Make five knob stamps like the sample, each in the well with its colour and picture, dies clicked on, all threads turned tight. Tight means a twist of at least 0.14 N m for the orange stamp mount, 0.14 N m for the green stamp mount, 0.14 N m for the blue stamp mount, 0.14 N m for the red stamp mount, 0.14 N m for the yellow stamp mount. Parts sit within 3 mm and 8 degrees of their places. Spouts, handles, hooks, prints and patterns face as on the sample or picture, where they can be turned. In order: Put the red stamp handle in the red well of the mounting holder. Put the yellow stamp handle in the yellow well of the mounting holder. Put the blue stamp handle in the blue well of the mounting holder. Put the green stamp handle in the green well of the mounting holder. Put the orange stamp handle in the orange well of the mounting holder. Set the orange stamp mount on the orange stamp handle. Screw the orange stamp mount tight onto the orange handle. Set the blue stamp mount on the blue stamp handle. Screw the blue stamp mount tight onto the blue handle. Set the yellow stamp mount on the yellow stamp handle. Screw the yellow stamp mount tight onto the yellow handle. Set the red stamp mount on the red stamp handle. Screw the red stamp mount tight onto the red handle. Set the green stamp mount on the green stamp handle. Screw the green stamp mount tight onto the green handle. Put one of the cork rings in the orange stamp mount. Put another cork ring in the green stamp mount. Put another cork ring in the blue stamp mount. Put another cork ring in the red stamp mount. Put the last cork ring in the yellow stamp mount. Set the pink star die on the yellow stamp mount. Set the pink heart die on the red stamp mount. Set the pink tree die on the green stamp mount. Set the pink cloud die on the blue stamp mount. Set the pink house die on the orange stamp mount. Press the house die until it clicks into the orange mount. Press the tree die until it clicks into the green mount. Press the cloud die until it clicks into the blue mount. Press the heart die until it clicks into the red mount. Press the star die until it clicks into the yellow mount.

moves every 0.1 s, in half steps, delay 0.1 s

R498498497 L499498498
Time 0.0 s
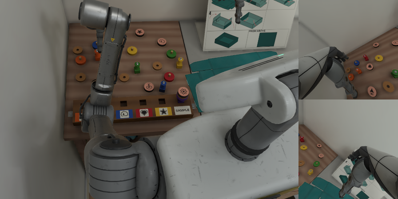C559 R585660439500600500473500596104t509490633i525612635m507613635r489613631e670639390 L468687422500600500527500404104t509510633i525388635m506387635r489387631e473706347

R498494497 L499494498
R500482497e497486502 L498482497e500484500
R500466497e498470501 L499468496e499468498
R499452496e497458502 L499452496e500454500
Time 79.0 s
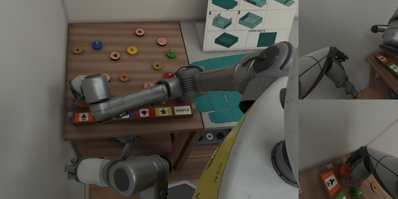C559 R455720372500600499453501588037t514523634i526577636m507576635r489546561e550691373 L475700306497594535600502504104t509510633i525388635m506387635r489387631e518707223

R500498497502528499500t502521495
Rt502521495
R502498499t501516496i498490498m499494498
R502498499503500500500t501514497i498492498m499495498
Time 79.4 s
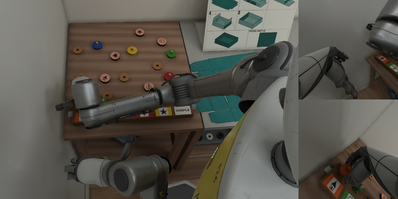C559 R455720372500600500464500593037t514523634i526577636m507576635r489547560e547691369 L475700307497594535600502504104t509510633i525388635m506387635r489387631e518707223

Rt501514497
Rt501514497m500496499
Rt501514497
Rt501514497
Rt501514497
Rt501514497
Rt501514497
Rt500514497
Rt500514497
Rt500514497
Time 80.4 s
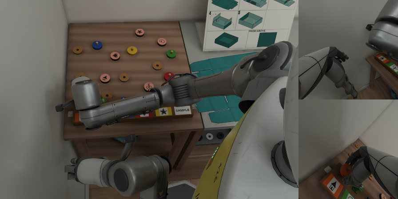C559 R455720372500600501464500593038t514523634i525578635m506577635r489547560e547691369 L475700306497594535600502504104t509510633i525388635m506387635r489387631e518707223

R503498500t500509498i500494499m500497499
R503498500500498500500t500502500i500499500m500499500
R502498499500482500500t500499500i500501500m500501500
R500498500500442500500e540484560
R503498500500404500500i500501500m500501500
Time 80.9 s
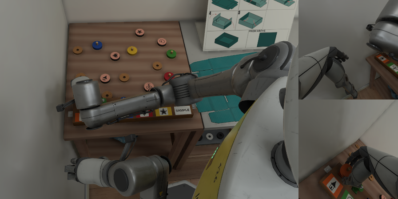C559 R455720372500600501456500590041t514521634i526579636m506578635r489547560e551690374 L475700306497594535600502504104t509510633i525388635m506387635r489387631e518707223

R506498501500386500500t500499500i500501500m500501500
R506496501498384501500t500497500i500504500m500503500e561434613
R503496500497384500500
R502496499497382500500m500503500r500499501
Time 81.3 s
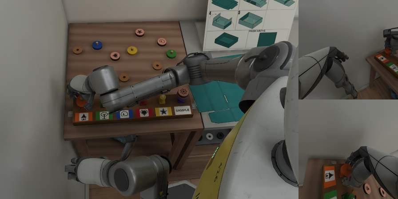C559 R455720373501600502405500532045t513519634i526581636m506580635r489547560e562678397 L475700307497594535600502504104t509510633i525388635m506387635r489387631e518707223

R502496499496382501500m500502500r500498505
R503496500496386501500r500499506
R502494503497390500500r500499506
R500494503497394500500r500499506
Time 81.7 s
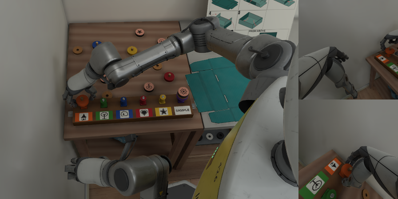C559 R456720372501600502408501460049t513518634i526583636m506583635r489545565e561660410 L475700307497594535600502504104t509510633i525388635m506387635r489387631e518707223

R497494502497394500500e416440500
R498494497497396500500r500499503
R498490494497426500500
R501492494
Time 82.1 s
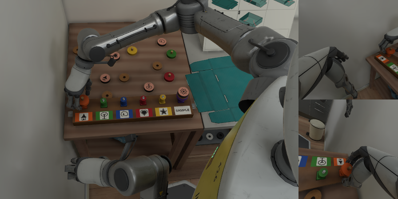C559 R456720374499600502460501408049t513518634i526583636m506583635r489544571e546646413 L475700307497594535600502504104t509510633i525388635m506387635r489387631e518707223

R502496496499494498500
hold
hold
hold
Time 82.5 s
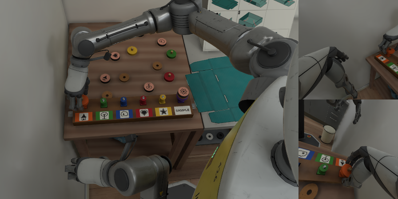C559 R456720373499600500473500404049t513518634i526583636m506583635r489543571e542646411 L475700307497594535600502504104t509510633i525388635m506387635r489387631e519707223

hold
hold
hold
R500498497
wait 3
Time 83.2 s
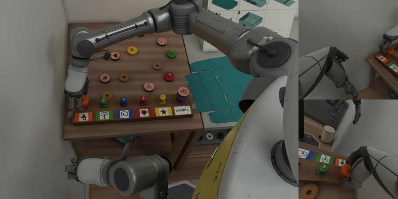C559 R455720373500600500473500404049t513518634i526583636m506583635r489543571e542646411 L475700307497594535600502504104t509510633i525388635m506387635r489387631e519707223

R500496497500502500500t500503500i500496500m500497500
R500496497500506500500t501505500i500495500m500495500
R502498499500508500500i500495500
R503498498500514500500t501504500i500496500m500495500
R503500498502548499500t500503500i500498500m500499500
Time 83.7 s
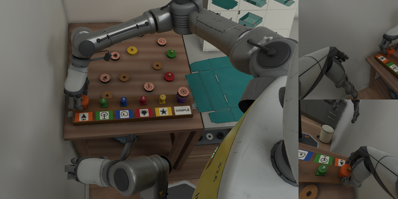C559 R455720373500600500469500405041t514521634i526579636m506579635r489543571e543646411 L475700307497594535600502504104t509510633i525388635m506387635r489387631e519707223

R502502499502584499500t501511498i499494498m500495498r500500498
R505500496501604502500t501519496i499491498m500492497r500500497e582554504
R503498495500608503500t501520496i499489498m500490497r500500497
R502498493500610503500t501521495i499488498m500490497r500500497e568612454
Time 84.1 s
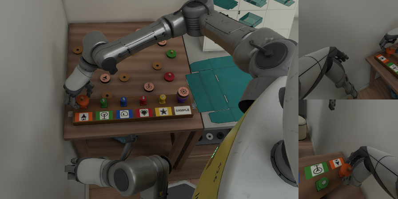C559 R456720373501600501416502446038t514524634i526578635m507578635r489543568e558655413 L475700307497594535600502504104t509510633i525388635m506387635r489387631e518707223

R501498494501610504500t501520495r500500497
R499498496502612503500t501520495m500490497r500500497
R499498496502612503500t501520495r500500497
R498498494501612502500t501520495r500501497
